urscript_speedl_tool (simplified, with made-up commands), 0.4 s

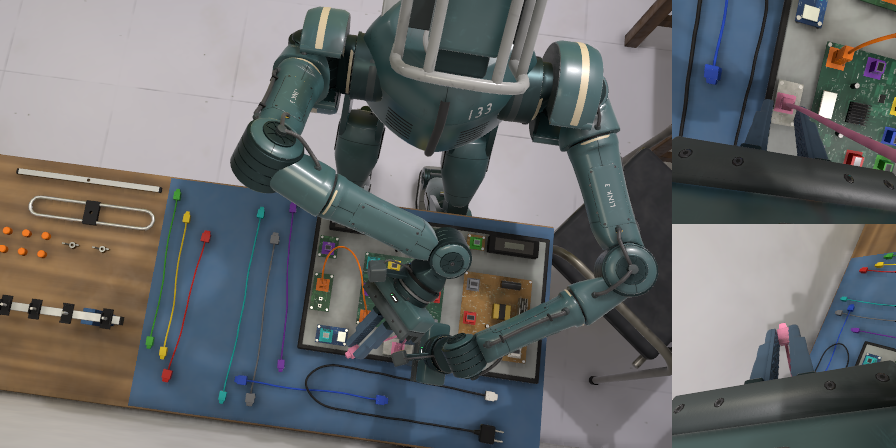R 44 1074 32, -62 46 -64, -47 43 77, 13. L 148 1351 30, -38 92 6, 14 0 99, 26. Base. Camera 1420, 1 98 21, 100 -1 0

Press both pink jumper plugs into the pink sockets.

right: speedl(in_tool([-0.091, -0.017, -0.037, 0.01, -0.11, 0.43]), a=5)
right: rq_move(255)
left: speedl(in_tool([-0.113, -0.153, -0.008, 0.00, 0.00, 0.00]), a=5)
left: rq_move(195)
set_base([0.000, 0.000, 0.000])
